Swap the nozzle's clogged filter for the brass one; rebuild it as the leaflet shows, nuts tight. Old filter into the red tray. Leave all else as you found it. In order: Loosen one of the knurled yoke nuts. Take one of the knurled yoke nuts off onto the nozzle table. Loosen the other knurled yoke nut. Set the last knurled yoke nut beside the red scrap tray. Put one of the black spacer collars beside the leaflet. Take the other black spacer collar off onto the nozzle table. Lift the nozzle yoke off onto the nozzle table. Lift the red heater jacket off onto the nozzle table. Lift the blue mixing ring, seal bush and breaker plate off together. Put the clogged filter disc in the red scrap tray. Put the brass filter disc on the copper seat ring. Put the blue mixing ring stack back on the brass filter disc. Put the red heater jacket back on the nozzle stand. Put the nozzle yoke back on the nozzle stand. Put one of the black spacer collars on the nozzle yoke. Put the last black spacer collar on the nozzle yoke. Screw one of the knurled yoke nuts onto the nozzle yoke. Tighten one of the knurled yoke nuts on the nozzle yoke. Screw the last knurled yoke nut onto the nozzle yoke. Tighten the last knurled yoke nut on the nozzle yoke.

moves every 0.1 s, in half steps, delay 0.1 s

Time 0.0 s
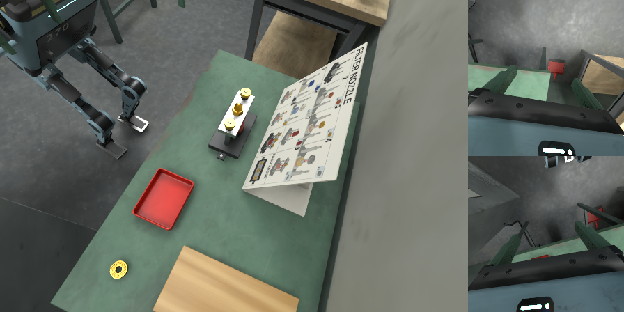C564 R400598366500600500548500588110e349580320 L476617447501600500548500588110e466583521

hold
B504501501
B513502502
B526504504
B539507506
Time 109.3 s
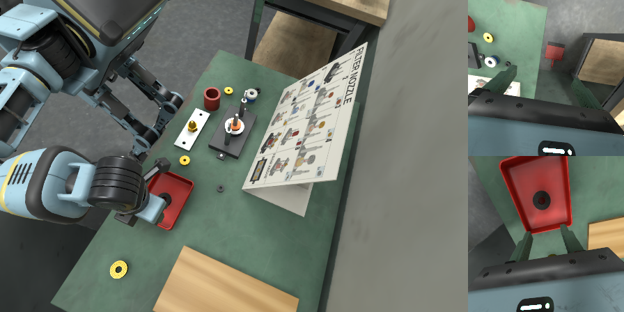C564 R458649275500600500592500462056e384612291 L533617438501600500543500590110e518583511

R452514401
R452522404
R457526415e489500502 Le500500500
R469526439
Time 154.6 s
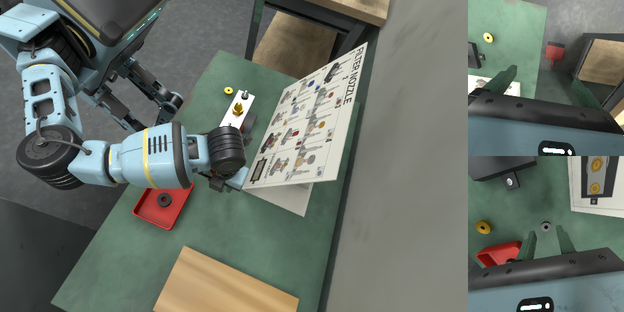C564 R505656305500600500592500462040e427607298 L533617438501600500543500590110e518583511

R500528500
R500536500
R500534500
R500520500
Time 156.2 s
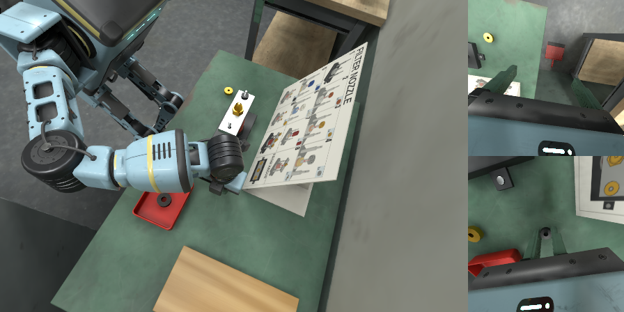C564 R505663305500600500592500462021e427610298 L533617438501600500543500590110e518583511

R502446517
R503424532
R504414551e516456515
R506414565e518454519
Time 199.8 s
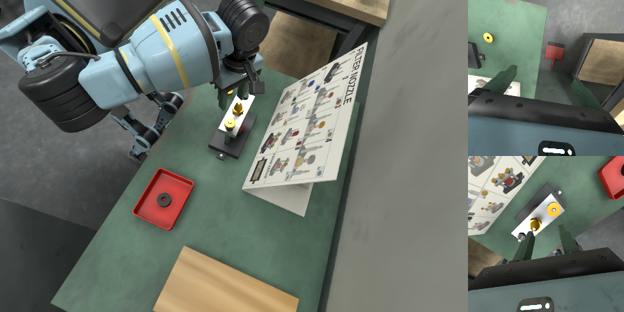C564 R509620357500600500441500419048e442581317 L533617438501600500543500590110e518583511

R501510598500400500500e537504533
R500524593500402500500e537508533
R501534591501402498500
R500550583501402498500
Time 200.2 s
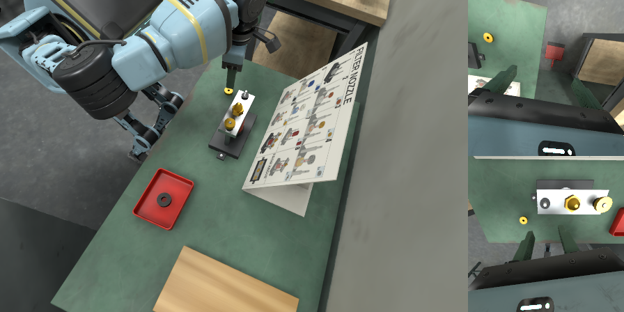C564 R509625375500600500502500400048e451584325 L533617438501600500543500590110e518584511

R501560576500402500500
R502572564500402500500
R502580554500402500500
R499586537500406500500e526552509
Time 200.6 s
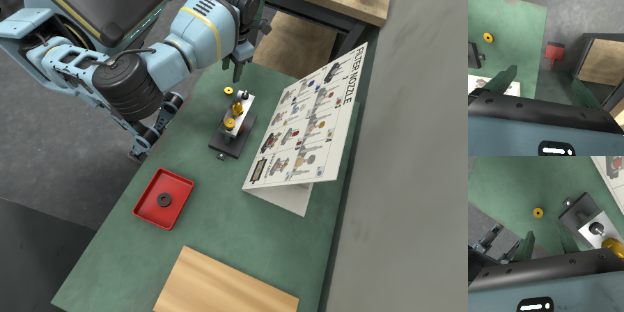C564 R509640389500600499570500428048e460594330 L533617438501600500543500590110e518583511

R500586523500414500500e518548503
R502568511501448498500
R501546506
R500524500500498500500
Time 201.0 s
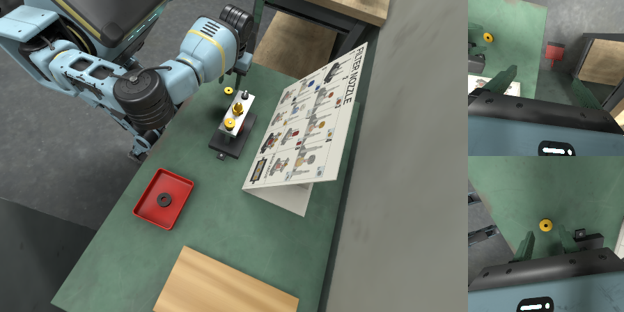C564 R509656393500600500593500462048e462602330 L533617438501600500543500590110e518584511

hold
hold
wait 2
R499514502
R500528503
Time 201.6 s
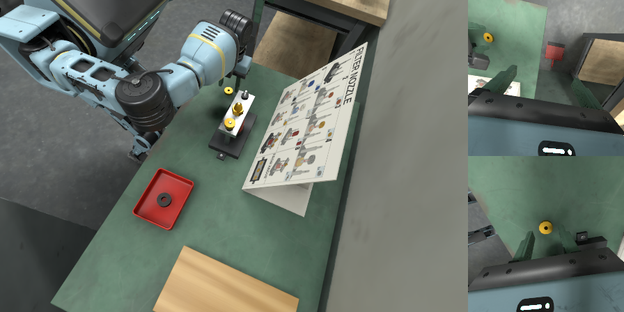C564 R509657393500600500593500462048e463603330 L533616438501600500543500590110e518584511

R500534503
R500530500
R500518500
hold
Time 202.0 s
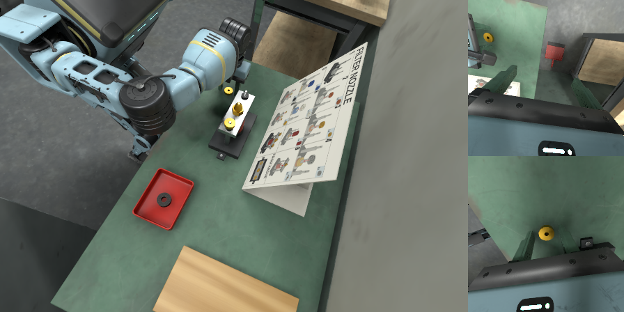C564 R509663393500600500593500462048e463607330 L533617438501600500543500590110e518584511

hold
R500500500500500500475
hold
hold
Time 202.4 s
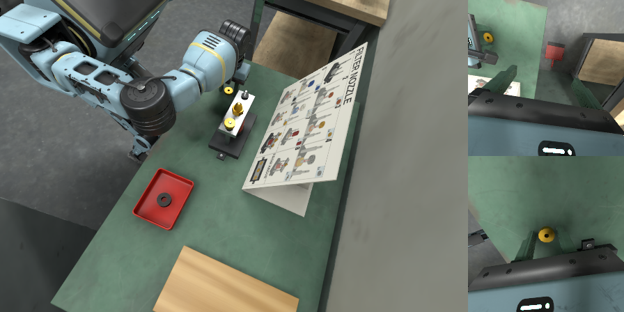C564 R509663393500600500593500462029e463607330 L533617438501600500543500590110e518584511

hold
hold
R500500500500500500492
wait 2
R500488500
R501472498500494500500
R501446498500466500500
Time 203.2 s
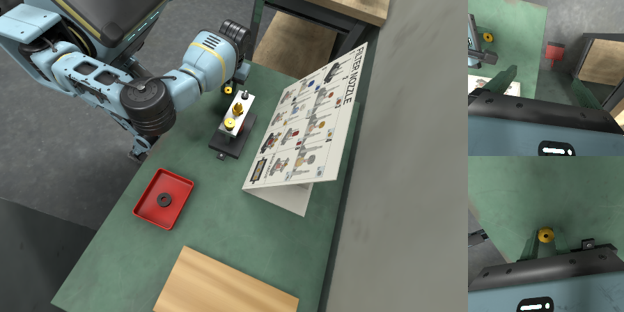C564 R509662393500600500593500463029e463605330 L533617438501600500543500590110e518584511

R501424496500436500500
R503414490500414500500
R505416484500402500500
R510418477500398500500e490468500
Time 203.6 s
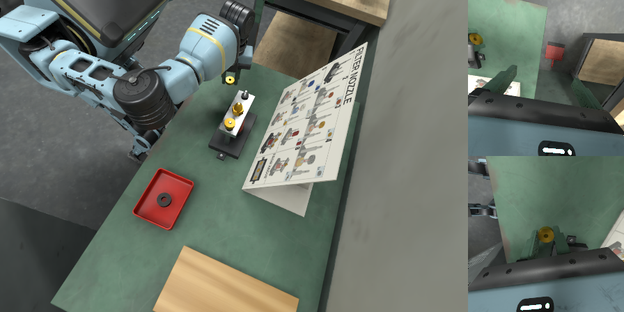C564 R509643391500600500597500523029e462599330 L533617438501600500543500590110e518584511

R512422471500398500500
R513430462498400499500
R518440453498402499500
R521452446497404500500
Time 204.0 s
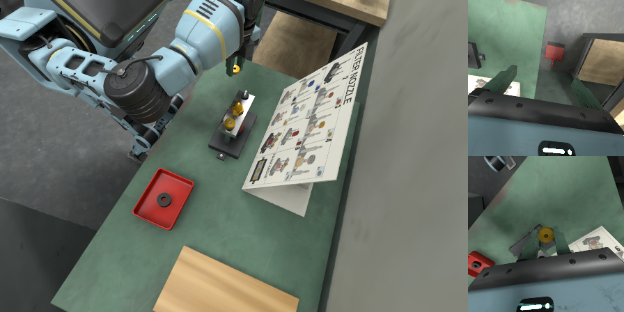C564 R512629384501600500562500579029e460595330 L533617438501600500543500590110e518584511

R523468440499408502500
R524480438500412500500e490496487
R521502443500428500500e485492484
R518522453498448499500e483490482
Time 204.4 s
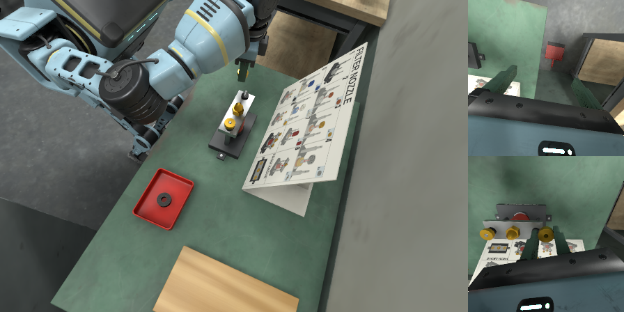C564 R517622371500600500500500600029e458594327 L533616438501600500543500590110e518584511

R512528471498472499500e486496485
R504516491e490492493
R500510500500498500500
hold
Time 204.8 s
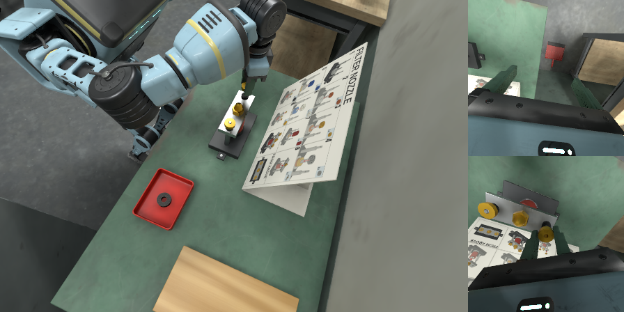C564 R519627366500600499482501598029e456593325 L533617438500600500543500590110e518584511

R500500500
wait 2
R500502500
R500506500
R500510500
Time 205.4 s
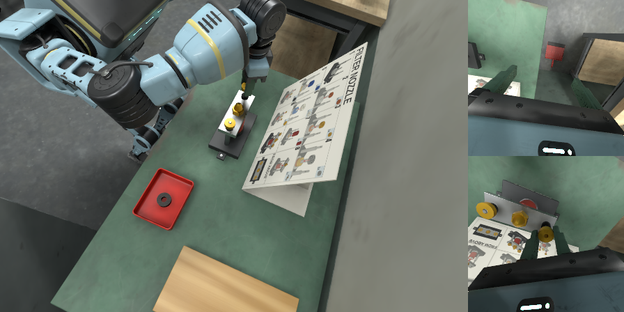C564 R519628366500600500482500598029e456593325 L533617438501600500543500590110e518584511

R500510500
R500510500
R502510501
R500510500
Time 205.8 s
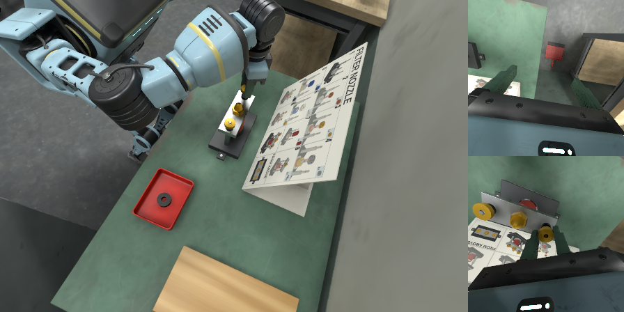C564 R519630366500600500482500598029e456594325 L533617438501600500543500590110e518584511

R500510500
R500508500
hold
hold
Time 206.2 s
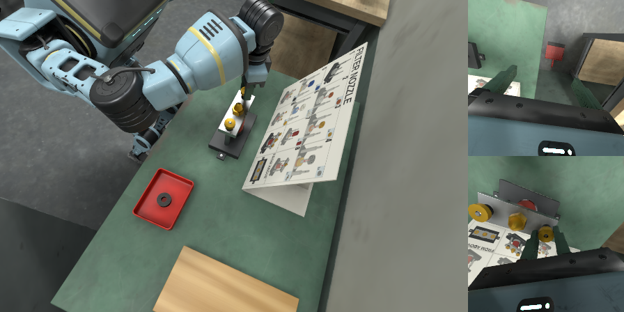C564 R519632366500600500482500598029e456595324 L533617438501600500543500590110e518584511

R499502502500546500500
R499502502500590500500
R499502502500606500500e496484502
R499502502500608500500
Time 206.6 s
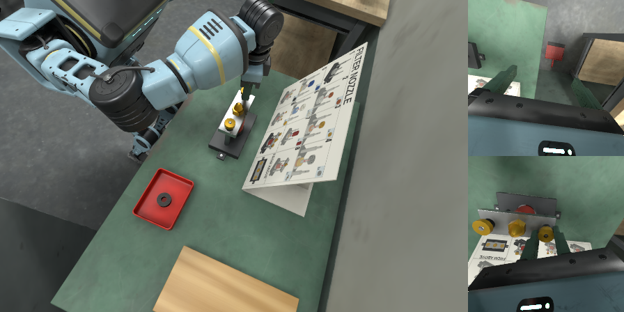C564 R519632366500600499524501597029e456593325 L533617438501600500543500590110e518584511

R499502502500610500500
R499502502502610501500
R499502502502610501500
R499502502500610500500e495482504
